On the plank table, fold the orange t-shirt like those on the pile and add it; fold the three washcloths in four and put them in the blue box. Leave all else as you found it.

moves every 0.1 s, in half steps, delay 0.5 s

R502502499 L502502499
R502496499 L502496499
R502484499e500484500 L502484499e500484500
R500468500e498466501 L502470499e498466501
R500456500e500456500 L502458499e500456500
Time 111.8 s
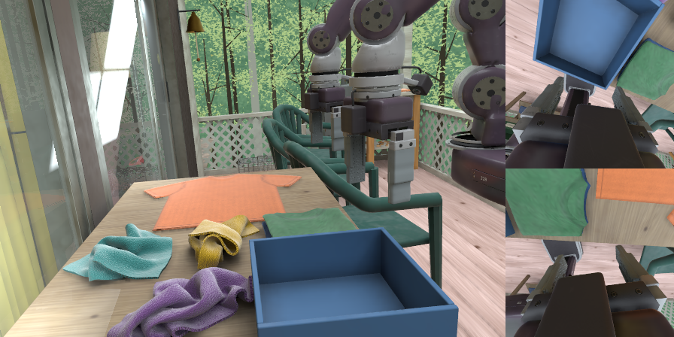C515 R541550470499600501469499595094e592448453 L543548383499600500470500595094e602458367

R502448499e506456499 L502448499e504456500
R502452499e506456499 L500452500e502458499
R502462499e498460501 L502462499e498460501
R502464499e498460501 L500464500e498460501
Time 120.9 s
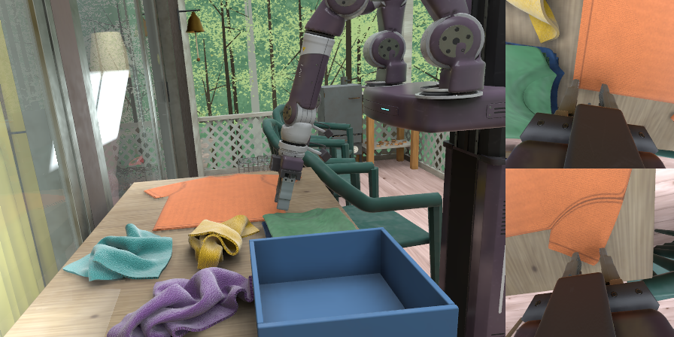C515 R527588556475597498494500600037e565467556 L512589481474597499495500600040e555471474

hold
hold
R500504500 L501504502
R500506500 L501506502
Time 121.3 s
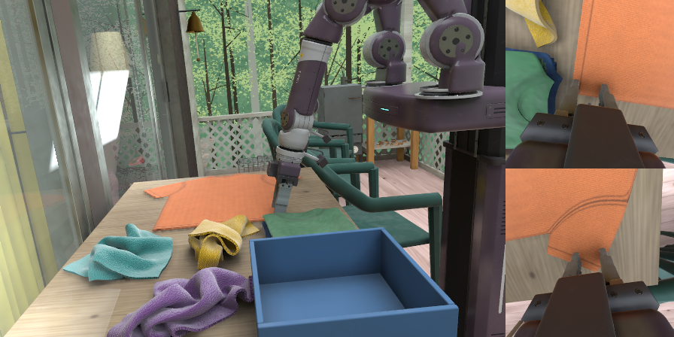C515 R526591555475597499494500600037e563470555 L510591480474596498495500600040e555474474

R500506500 L502508499
R502506499 L502508499
R503506501 L502506499
R503506501500500500492 L502506499500500500493
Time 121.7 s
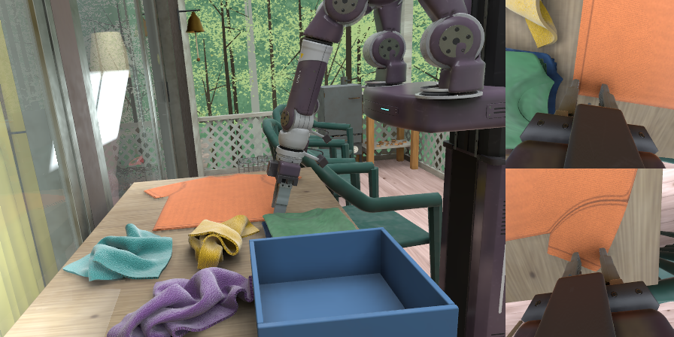C515 R526591555475597499494500600037e563470555 L510591480473596498495500600040e555474473

R500506500 L501506502
R499506498498500501497 L502506503500500500490
R500506500 L500506504
R501506502500500500495 L500506504500500500496
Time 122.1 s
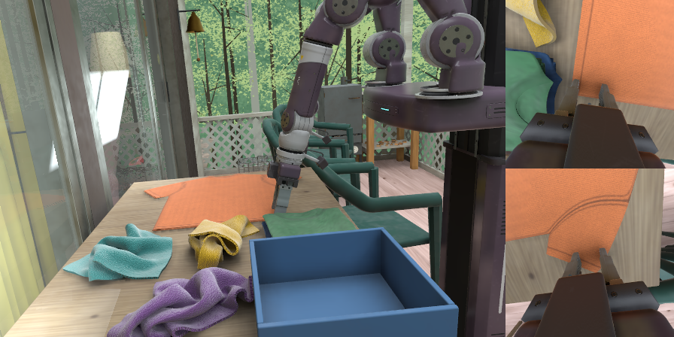C515 R526592555475597499494500600037e563471555 L510592480473596498494500600040e555475474

L500506504
R500506500500500500496 L502506503502500499494
L500506504
R501506502502500499495 L500506504500498500495
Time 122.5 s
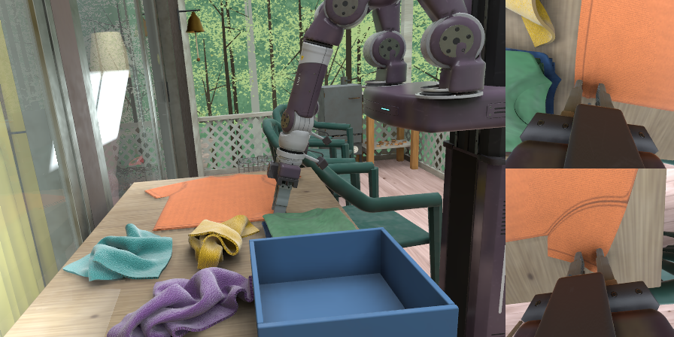C515 R526593555474597498494500600026e561471556 L510592481473596498494500600028e555475474

L500506504
R503504501500500500496 L502506503500500500496
L500506504
R501506502500500500497 L500508504500500500496
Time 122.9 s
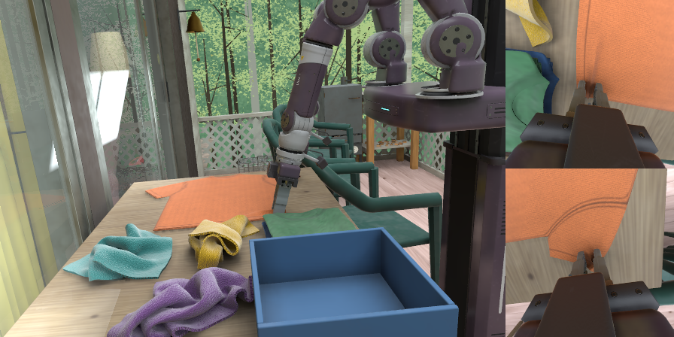C515 R526593555474597498494501600017e561471556 L510592482473596499495500600018e554475474

L502506503
L503506505
hold
L500506504
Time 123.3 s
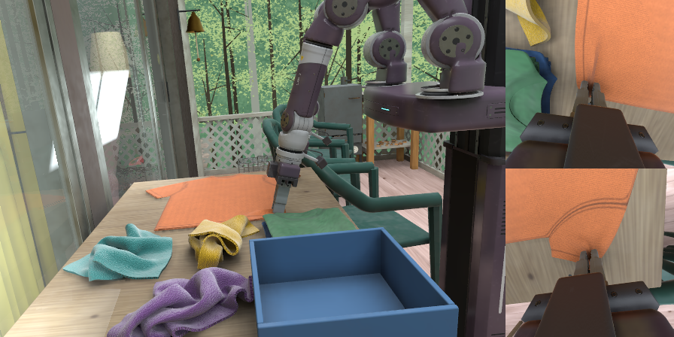C515 R526593555474597498494500600008e561471556 L510592482473596498494500600010e555475475

hold
hold
hold
hold
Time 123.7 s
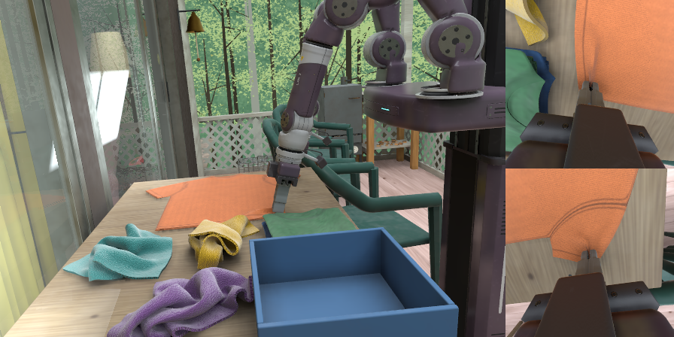C515 R526593555474597498494501600003e561471556 L510592483473596498494500600004e555475476

hold
R496494500498500497500 L498500501501500494500
R487480498496500493500 L496494500502500492500
R483474499492500491500 L493492500499502491500
R485472498490500492500 L494488499499502491500
R487472498490498492500 L496488500502500492500
